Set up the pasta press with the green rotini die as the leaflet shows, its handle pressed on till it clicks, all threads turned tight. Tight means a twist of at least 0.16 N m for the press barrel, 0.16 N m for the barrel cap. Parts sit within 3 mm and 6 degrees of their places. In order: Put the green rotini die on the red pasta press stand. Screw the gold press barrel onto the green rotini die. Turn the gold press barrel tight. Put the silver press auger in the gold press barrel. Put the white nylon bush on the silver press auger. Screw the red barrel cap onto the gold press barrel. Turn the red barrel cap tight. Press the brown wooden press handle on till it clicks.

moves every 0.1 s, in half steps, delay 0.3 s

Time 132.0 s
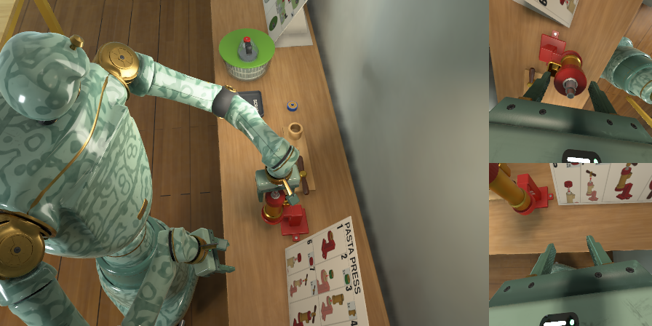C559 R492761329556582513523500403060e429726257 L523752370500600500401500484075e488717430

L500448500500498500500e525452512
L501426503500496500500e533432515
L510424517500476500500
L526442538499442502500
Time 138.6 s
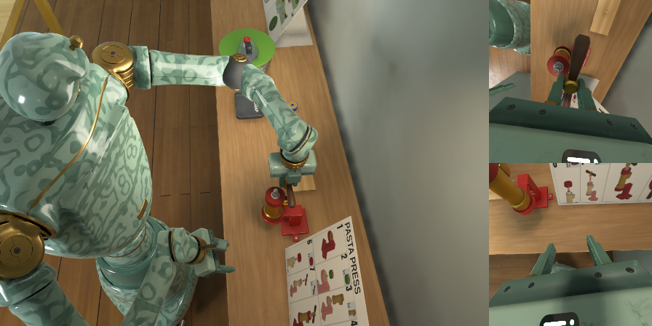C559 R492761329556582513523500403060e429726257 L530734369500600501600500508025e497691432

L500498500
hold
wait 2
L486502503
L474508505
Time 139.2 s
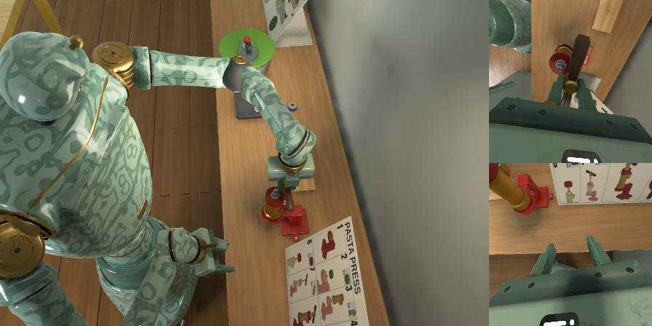C559 R492761329556582513523500403060e429726257 L530734368500600500600500508025e497691432

L469510507
L472508506
L483512504
L495516502
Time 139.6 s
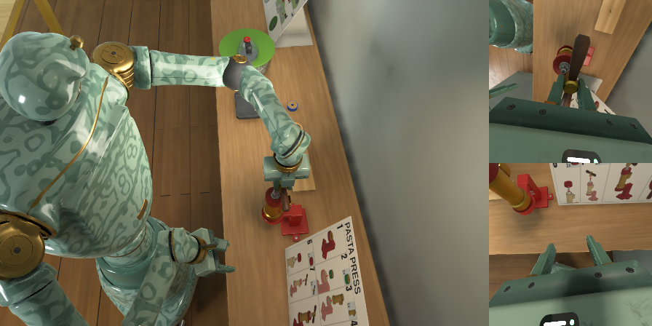C559 R492761329556582513523500403060e429726257 L526736369500600500600500508025e497692434

L499518502
L500518500
L497520501
L498518499
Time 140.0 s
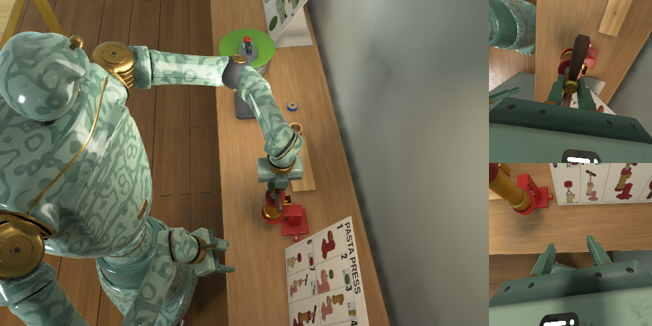C559 R492761329556582513523500403060e429726257 L524739369500600500600500508025e496694436

L500522500
L499528502
L499526502
hold
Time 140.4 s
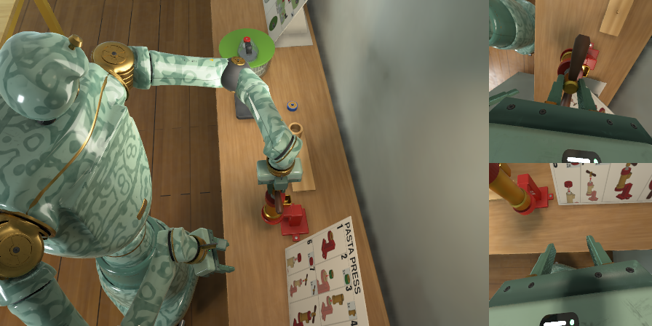C559 R491761329556582513523500403060e429726257 L524741369500600500600500508025e496696435

hold
L501514503
L501504503
L499492502
L499484502
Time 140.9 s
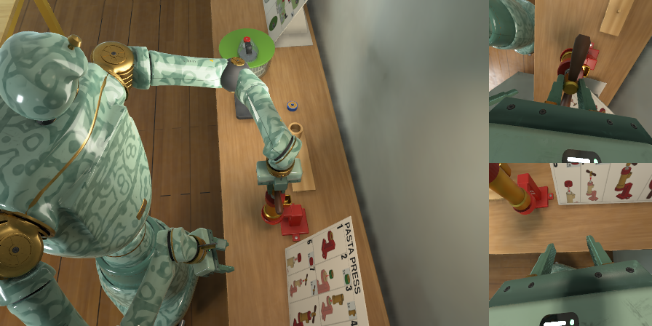C559 R491761329556582513523500403060e429726257 L523741369500600500600500508025e496696436

L500482500
hold
hold
L498502499
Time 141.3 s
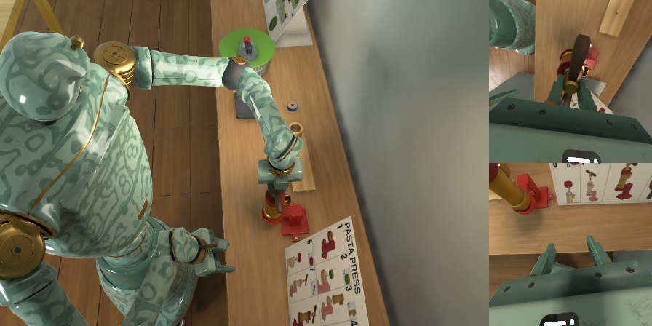C559 R492761329556582513523500403060e429726257 L524740369500600500600500508025e496694436

L498508499e496514499
hold
L500502500
hold
hold
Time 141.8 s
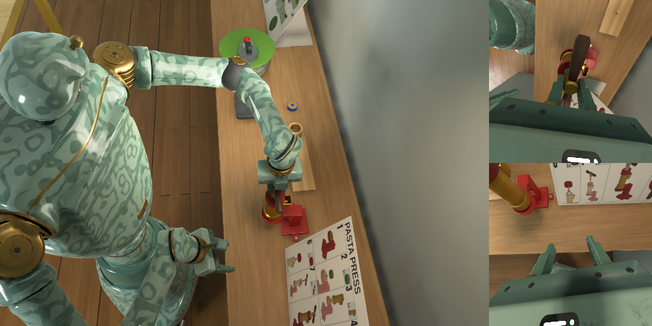C559 R492761329556582513523500403060e429726257 L524741369500600500600500508025e496696435

L499498502500500500519
hold
hold
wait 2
L498498499
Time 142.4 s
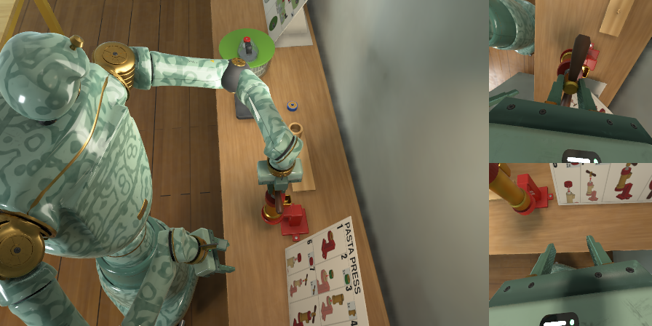C559 R492761329556582513523500403060e429726257 L524741369499600500600501508025e496696435

L498496499
L498482499
L499466502
L500444511500498496500
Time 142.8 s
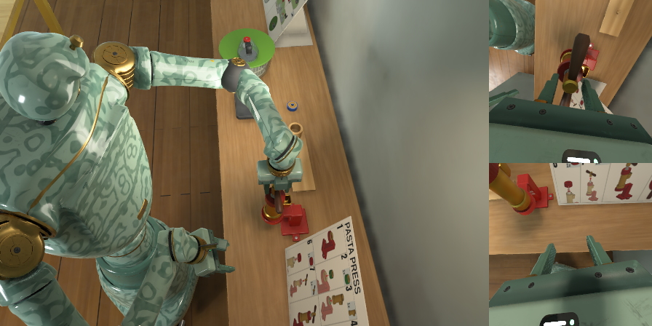C559 R492761329556582513523500403060e429726257 L524741369500600500600500508044e496696435

L499432523499494491500
L497446551498490484500
L495474576497484475500
L493496586494482472500
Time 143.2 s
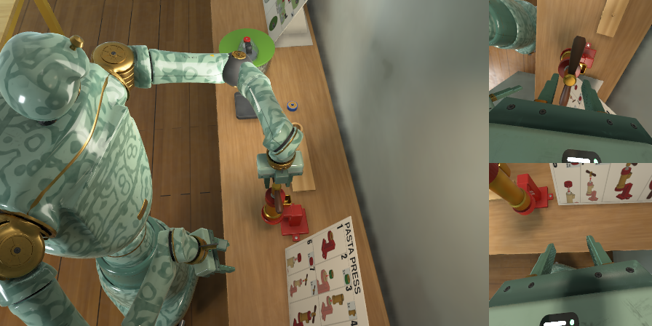C559 R492761329556582513523500403060e429726257 L524730372503600500599497510044e497689439

L494512584494482472500e456526592
L495528578494482472500
L497542572492480471500
L498552570490482470500
